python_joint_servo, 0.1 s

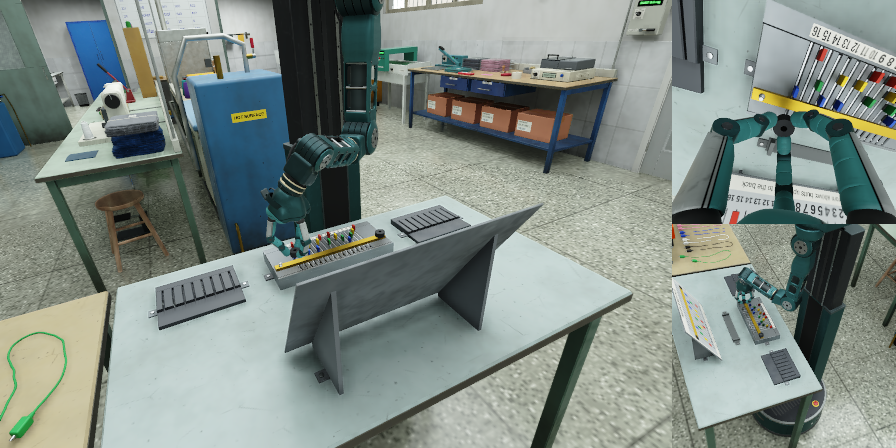R joints 64 -2 108 -30 -80 -130, 176 -319 907, 0 1 -100, 44 90 1, 21, tips 0 -18 152, 16 9 152, -17 10 152. Torso joints 808. Base. Camera 836 -685 1375, -70 53 -48, 63 78 -6
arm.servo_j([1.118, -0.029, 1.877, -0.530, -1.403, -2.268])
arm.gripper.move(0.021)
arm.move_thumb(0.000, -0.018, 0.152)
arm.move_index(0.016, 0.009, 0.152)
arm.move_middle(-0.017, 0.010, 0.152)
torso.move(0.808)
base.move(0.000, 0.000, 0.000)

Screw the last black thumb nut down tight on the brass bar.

arm.servo_j([1.195, 0.032, 1.786, -0.549, -1.384, -2.238])
arm.gripper.move(0.006)
arm.move_thumb(0.000, -0.010, 0.149)
arm.move_index(0.003, 0.002, 0.146)
arm.move_middle(-0.005, 0.004, 0.146)
